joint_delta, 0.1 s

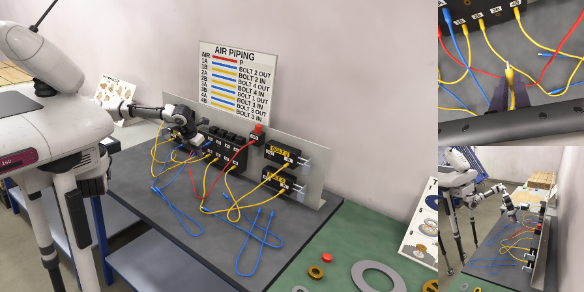R joints -61 104 78 122 -87 -80 -61, 723 -21 1045, 41 -2 -91, -5 -100 0, 12. Torso joints 649. Base. Camera -150 -853 1705, 69 57 -46, 65 -76 4

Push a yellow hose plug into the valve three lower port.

R546508492394485482554488 B500500500
